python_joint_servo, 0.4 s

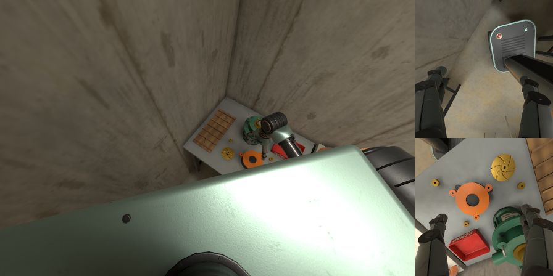R joints -17 27 119 26 -99 -2, 328 -327 182, 0 0 -100, 97 25 0, 126, tips 0 -76 146, 12 74 147, -12 74 147. L joints -58 10 116 6 -58 80, 69 275 53, 0 0 -100, -27 -96 0, 126, tips 0 75 146, 12 -74 147, -12 -74 147. Torso joints 907. Base. Camera 110 -14 867, 42 -10 -90, -23 -97 0
right.servo_j([-0.292, 0.467, 2.070, 0.447, -1.726, -0.030])
right.gripper.move(0.126)
right.move_thumb(0.000, -0.076, 0.146)
right.move_index(0.012, 0.074, 0.147)
right.move_middle(-0.012, 0.074, 0.147)
left.servo_j([-1.006, 0.177, 2.016, 0.110, -1.005, 1.389])
left.gripper.move(0.126)
left.move_thumb(0.000, 0.075, 0.146)
left.move_index(0.012, -0.074, 0.147)
left.move_middle(-0.012, -0.074, 0.147)
torso.move(0.907)
base.move(0.000, 0.000, 0.000)

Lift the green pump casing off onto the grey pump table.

right.servo_j([-0.020, 0.567, 1.901, 0.587, -1.829, -0.068])
right.move_thumb(0.000, -0.076, 0.145)
right.move_index(0.012, 0.073, 0.147)
left.move_thumb(0.000, 0.075, 0.145)
